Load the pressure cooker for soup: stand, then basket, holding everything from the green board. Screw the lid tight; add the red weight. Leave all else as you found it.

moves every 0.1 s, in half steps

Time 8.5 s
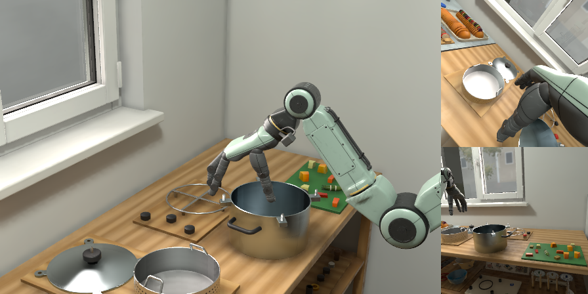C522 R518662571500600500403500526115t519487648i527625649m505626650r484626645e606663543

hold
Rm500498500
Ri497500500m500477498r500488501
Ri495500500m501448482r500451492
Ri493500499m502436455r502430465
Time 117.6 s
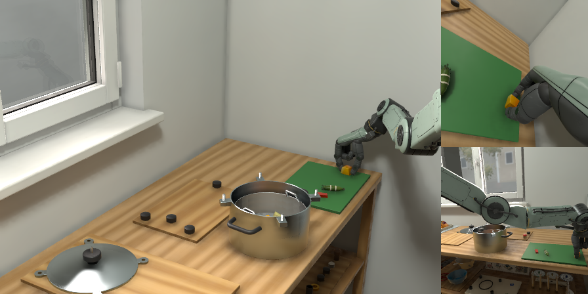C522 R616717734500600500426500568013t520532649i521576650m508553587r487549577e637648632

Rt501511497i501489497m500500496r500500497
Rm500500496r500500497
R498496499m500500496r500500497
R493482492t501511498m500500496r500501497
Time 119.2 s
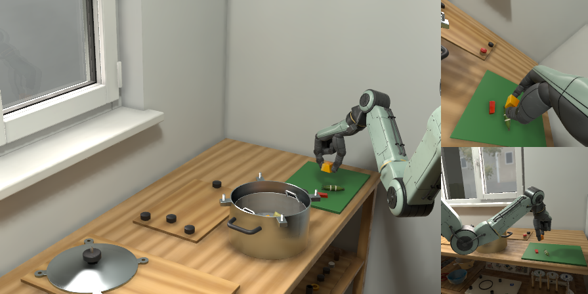C522 R589696691500600501425499567013t519533649i521576650m508554576r487551568e626678599

R436468396497498501500
R435468398497496501500
R433468397
R433470394
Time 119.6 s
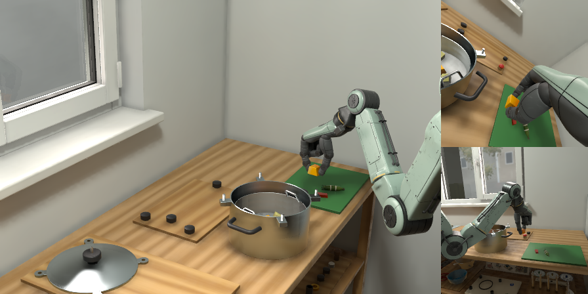C522 R575688668500600501424499565013t519533649i521576650m508554576r487551568e621683587

R434470395497498501500
R434472395497496501500
R433476394
R433482394
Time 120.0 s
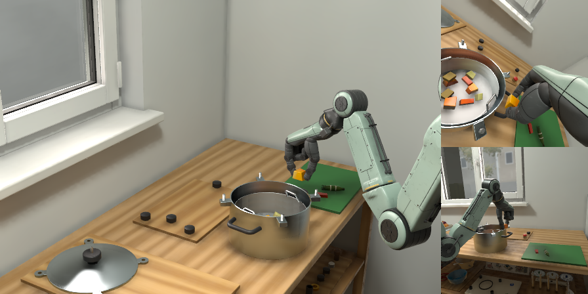C522 R561682645500600501424499564013t519533649i521576650m508554576r487551568e617686577

R433490394497498501500
R434506395
R438522401498496499500
R449546418
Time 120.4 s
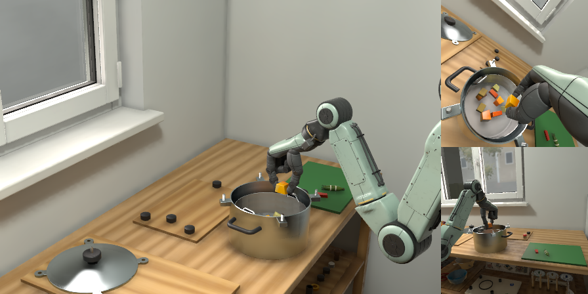C522 R546683622501600501423500563013t519533649i521576650m508554576r487551568e615688566

R461566440
R478580464
R490582484
R497562496
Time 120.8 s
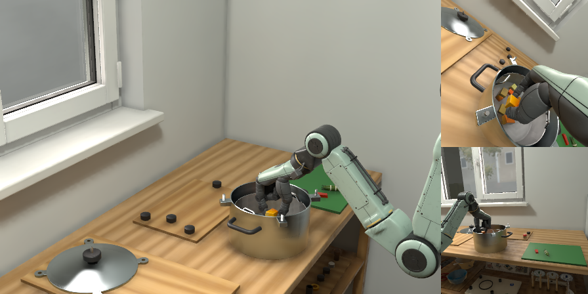C522 R541699613501600500422501563013t519533649i521576650m508554576r487551568e623691556

R500536500
R500516500
hold
hold
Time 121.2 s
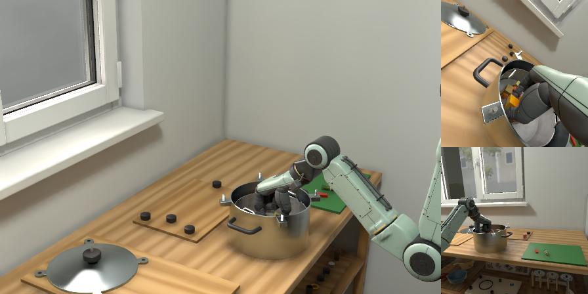C522 R540704613500600500422500563013t519533649i521576650m508554576r487551568e626691554

hold
Rt501506499i501495499
R500502500t501500500i500499500
Rt500499500i500501500
hold
R499498502t500499500i500501500
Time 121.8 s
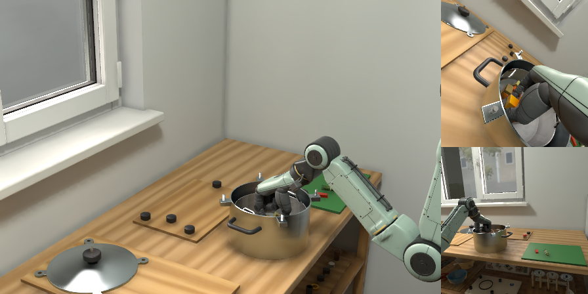C522 R541704613500600500422500563016t519531649i521577650m508554576r487551568e626691554

R499494502
R500472500t500495500i499505500m500500501r500500501
R502448501t500493500i499509500m500501504r500498506
R506428510500504500500t500495500m500499505r500497507
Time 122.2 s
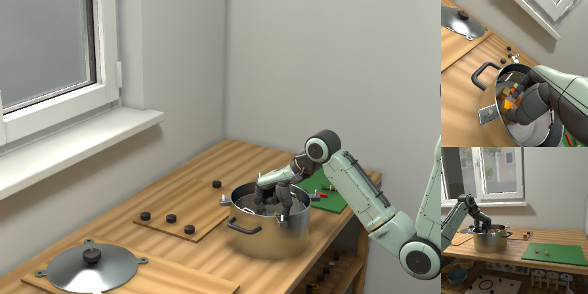C522 R541698613500600500422500563023t519526649i520582650m508554577r487550570e624691556

R513416522500508500500t500499500m500499509r500498508
R527426545498510499500m500499506r500500506
R540446567498512499500m500500503
R553468590500516500500m500500503r500500502
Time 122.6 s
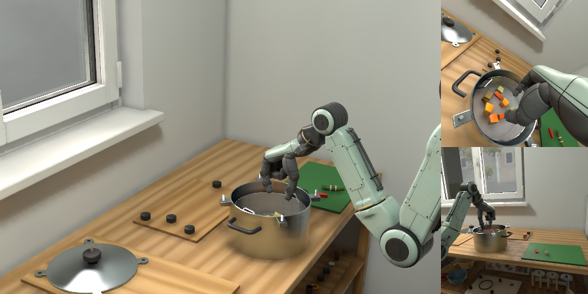C522 R546683622500600500427500568026t519525649i520587651m508553585r487548578e615688566

R560488602500520500500r500500501
R565502607501522498500r500500501
R565510607501522498500m500500503
R563516606501522498500
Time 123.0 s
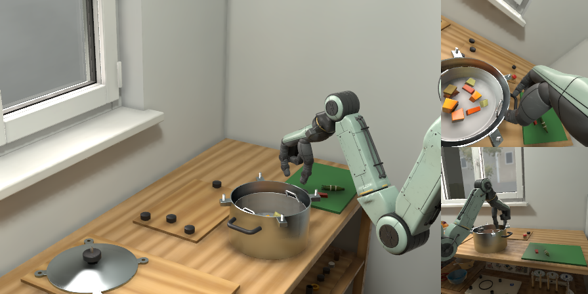C522 R560682645500600499439500579025t519525649i520587651m508552588r487548580e616686575

R564524604503522499500
R560538598503522499500
R554552588503520499500
R539568569503516499500
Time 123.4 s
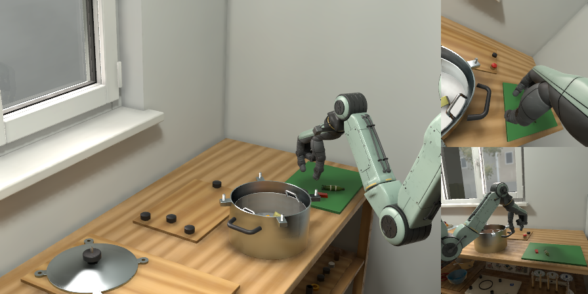C522 R573690667500600499452501588025t519525649i520587651m508552590r487548580e619685581

R526576547503512499500
R515566523503508499500
R505548507
R500526500
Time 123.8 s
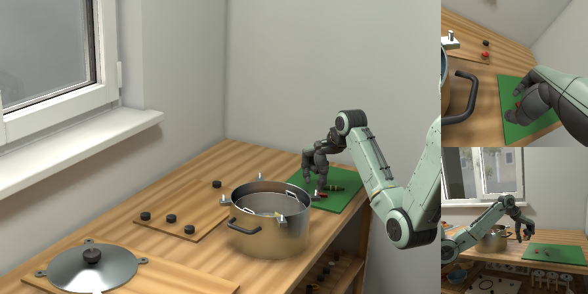C522 R577703674500600499457500590025t519525649i520587651m508552590r487548580e622686578

hold
hold
hold
Rt500499500i499502500
Rt500491501i499511501
